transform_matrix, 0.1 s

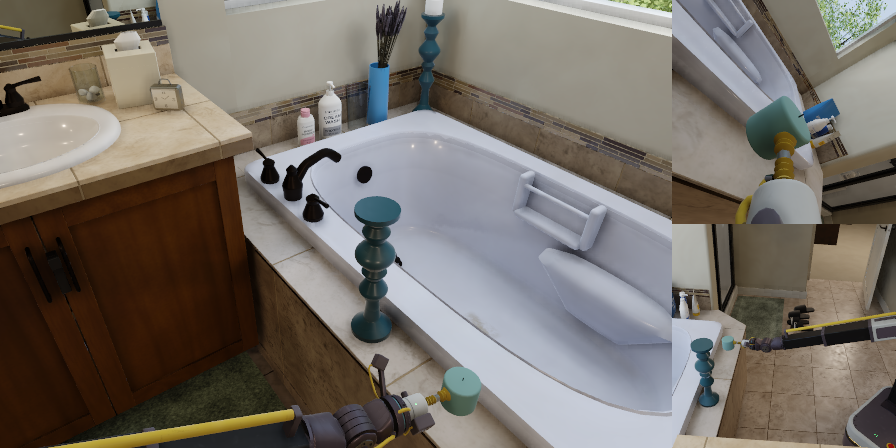R 650 -821 140, 59 -80 -10, -23 -29 93, 0. Camera 60 -726 924, 80 14 -58, 18 -98 0
matrix: 0.773 -0.233 0.590 0.650 0.523 -0.292 -0.801 -0.821 0.359 0.928 -0.104 0.140; gripper: 0.000

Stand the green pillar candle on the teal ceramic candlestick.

matrix: 0.773 -0.234 0.590 0.656 0.523 -0.291 -0.801 -0.816 0.359 0.928 -0.103 0.162
